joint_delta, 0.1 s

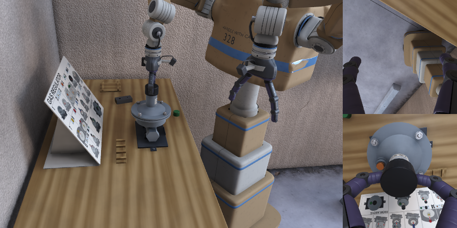R joints 113 8 -118 86 -67 23 118, 428 -139 200, 0 0 -100, 65 76 0, 43, tips 0 -31 133, 0 28 131. L joints 136 32 -126 100 -75 36 -120, 398 295 321, 0 0 -100, 0 -100 0, 126, tips 0 75 146, 0 -74 147. Torso joints 553. Base. Camera 1068 724 714, -57 -66 -49, -77 63 5

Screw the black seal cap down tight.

R491506524497475491600485t500522486i500468481 L500501500501500500501500
